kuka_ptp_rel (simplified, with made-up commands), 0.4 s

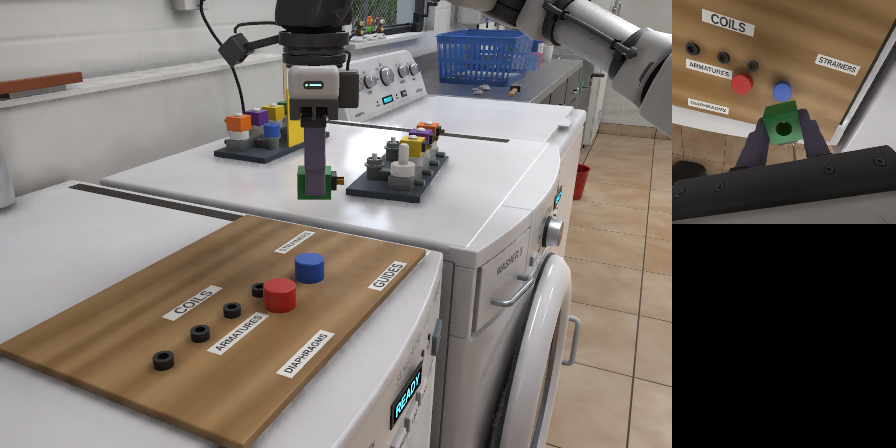R joints 36 111 -79 110 -67 93 47, 649 170 129, 0 0 -100, 48 -88 0, 35. Torso joints 690. Base. Camera 342 712 317, 43 -83 -36, -89 -46 0

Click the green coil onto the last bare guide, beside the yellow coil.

PTP_REL {A1 14.00, A2 -1.63, A3 2.19, A4 2.85, A5 -0.24, A6 1.72, A7 -5.74}
GRIP(22.9)
